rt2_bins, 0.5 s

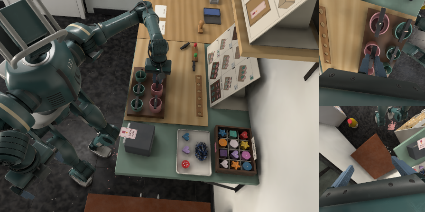R 356 -322 317, 0 0 -100, 0 100 0, 110. L 400 279 134, 0 1 -100, -91 -42 0, 16. Base. Camera 719 -362 1031, -23 49 -84, 88 48 4

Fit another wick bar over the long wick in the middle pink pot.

0 128 128 128 128 128 128 0 127 128 114 128 128 126 232 128 128 128
